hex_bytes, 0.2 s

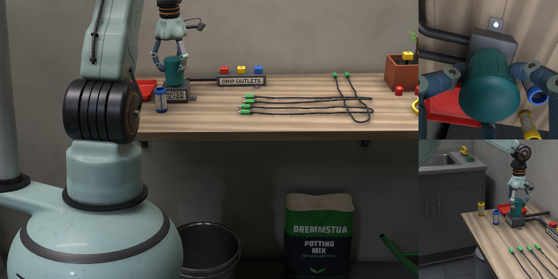R -128 474 1427, 0 100 0, -37 0 -93, 51, tips 0 -33 147, 30 17 147, -28 17 147. Camera 582, -2 45 89, 100 4 0

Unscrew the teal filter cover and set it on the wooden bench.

804801812800800800BFA8007A283486983085379683E855
